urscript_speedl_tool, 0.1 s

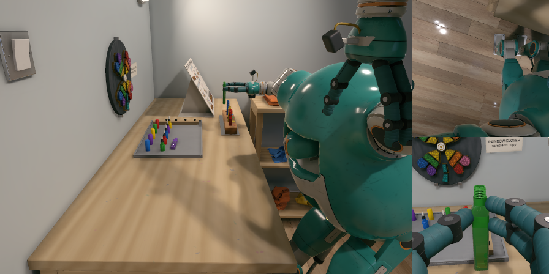R 95 257 1325, -100 0 1, 1 0 100, 11, tips 0 -15 145, 12 12 147, -12 14 146. L 238 132 433, 0 100 0, -25 0 97, 126, tips 0 75 145, 12 -74 147, -12 -74 147. Base. Camera 441, 0 35 94, 100 0 0

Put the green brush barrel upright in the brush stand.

speedl(in_tool([-0.108, 0.040, -0.101, 0.00, 0.00, 0.00]), a=5) # right
rq_move(255) # right
set_thumb([0.000, 0.000, 0.000]) # right
set_index([0.000, 0.000, 0.000]) # right
set_middle([0.000, 0.000, 0.000]) # right
speedl(in_tool([0.000, 0.000, 0.000, 0.00, 0.00, 0.00]), a=5) # left
rq_move(0) # left
set_thumb([0.000, 0.000, 0.000]) # left
set_index([0.000, 0.000, 0.000]) # left
set_middle([0.000, 0.000, 0.000]) # left
set_base([0.000, 0.000, 0.00])
